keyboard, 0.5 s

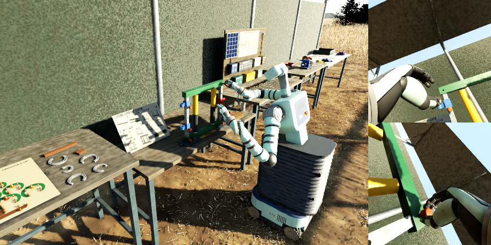R 340 488 1857, -74 -1 68, -33 -87 -37, 13, tips 12 27 104, 20 51 105, 5 53 104. L 213 529 1369, -38 22 90, 41 91 -5, 33, tips 13 -17 104, 20 -62 105, 6 -62 105. Base. Camera 883, -1 41 91, 100 2 0

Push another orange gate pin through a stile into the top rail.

R> a6 r1 w6 x13 thumb 1 0 1 middle 0 1 1
